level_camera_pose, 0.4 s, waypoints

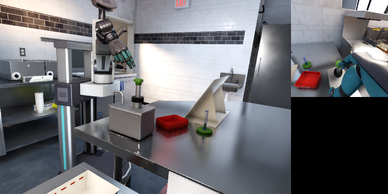R -73 38 886, 47 86 20, 30 6 -95, 66, tips 15 7 122, 23 88 123, 6 88 123, -9 31 78, -18 32 70. Base. Camera 1241, 1 22 98, 100 -6 0
R482510472547586520530506405066t500500500i500500500m500500500r500500500l500500500 B500500500

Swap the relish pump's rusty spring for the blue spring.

R490512457540590483456502410066l501500501
